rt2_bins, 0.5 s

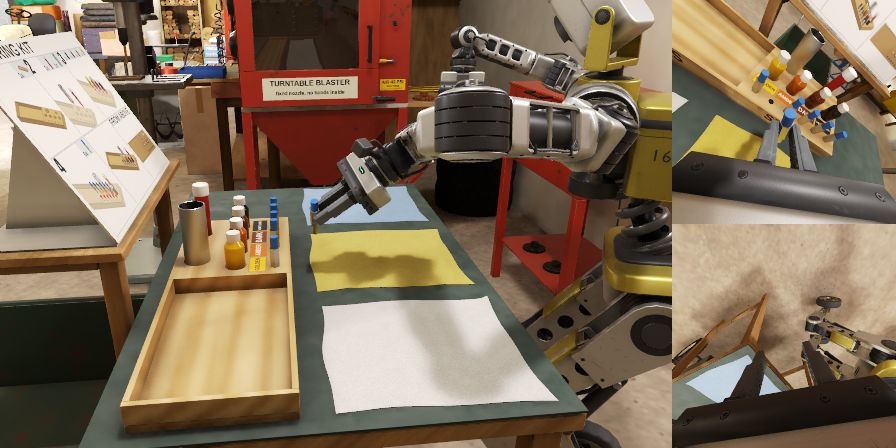R 376 -344 163, -5 20 -98, -97 -25 0, 51. L 477 317 108, 72 38 -59, 65 -68 35, 16. Base. Camera 75 1131 453, 38 -84 -37, -91 -41 -1

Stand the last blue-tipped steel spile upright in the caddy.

0 128 128 128 128 128 128 137 134 148 128 175 147 90 255 128 128 128
